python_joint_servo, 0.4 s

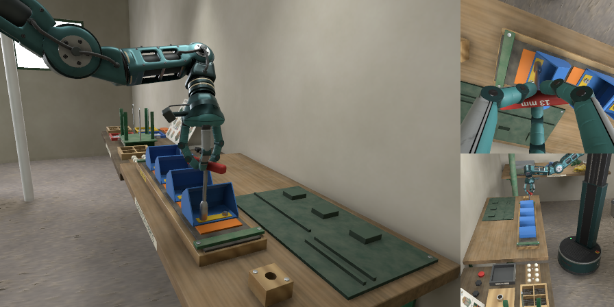R joints 33 47 51 -40 -109 -80, 475 -337 1041, 0 -1 -100, 79 61 0, 16, tips 0 -10 150, 11 7 151, -22 13 154. Torso joints 841. Base. Camera -114 -627 1242, 90 34 -26, 36 -93 4
arm.servo_j([0.574, 0.824, 0.886, -0.698, -1.895, -1.392])
arm.gripper.move(0.016)
arm.move_thumb(0.000, -0.010, 0.150)
arm.move_index(0.011, 0.007, 0.151)
arm.move_middle(-0.022, 0.013, 0.154)
torso.move(0.841)
base.move(0.000, 0.000, 0.000)

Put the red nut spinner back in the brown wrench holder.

arm.servo_j([0.573, 0.828, 0.883, -0.696, -1.903, -1.387])
arm.gripper.move(0.001)
arm.move_thumb(-0.002, -0.009, 0.149)
arm.move_index(-0.004, 0.006, 0.144)
arm.move_middle(0.004, 0.003, 0.141)
base.move(0.000, 0.000, -0.001)
